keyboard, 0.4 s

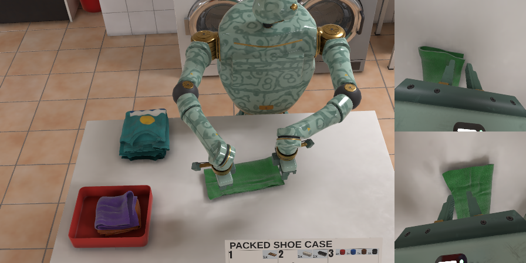R -20 1383 1130, -4 96 26, -23 -26 94, 29. L 198 1385 1161, -3 99 14, 13 14 -98, 26. Base. Camera 1455, -5 71 71, 100 8 0

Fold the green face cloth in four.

R> a7 r9 w13 k3 q14 l3 z4 L> d22 r17 w4 k2 e1 z4
